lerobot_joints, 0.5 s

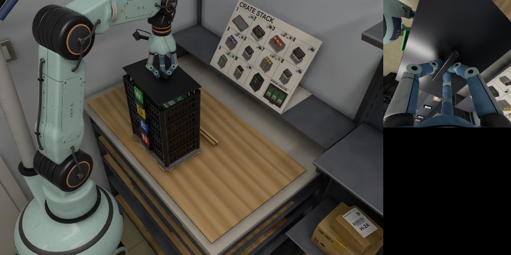R joints -17 7 94 -1 77 17, 412 128 367, -6 0 -100, 100 1 -6, 8, tips 0 -19 147, 4 5 146, -9 5 144. Torso joints 312. Base. Camera -105 -704 1091, 43 55 -71, 79 -61 0
{"j1.pos": -17.3, "j2.pos": 7.1, "j3.pos": 94.5, "j4.pos": -0.6, "j5.pos": 76.8, "j6.pos": 16.7, "grip.pos": 6, "thumb_x.pos": 0.0, "thumb_y.pos": -19.2, "thumb_z.pos": 147.0, "index_x.pos": 3.6, "index_y.pos": 5.3, "index_z.pos": 145.7, "middle_x.pos": -9.3, "middle_y.pos": 5.2, "middle_z.pos": 143.8, "t1.pos": 311.8, "forward.pos": 0.0, "left.pos": 0.0, "turn_left.pos": 0.0}

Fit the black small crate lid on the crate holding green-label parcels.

{"j1.pos": -18.0, "j2.pos": 6.9, "j3.pos": 95.8, "j4.pos": -1.5, "j5.pos": 75.3, "j6.pos": 14.1, "grip.pos": 0, "thumb_x.pos": 0.0, "thumb_y.pos": -3.4, "thumb_z.pos": 139.7, "index_x.pos": -2.4, "index_y.pos": -10.7, "index_z.pos": 137.6, "middle_x.pos": -6.3, "middle_y.pos": 0.2, "middle_z.pos": 141.8, "t1.pos": 311.9, "forward.pos": 0.0, "left.pos": 0.0, "turn_left.pos": 0.0}
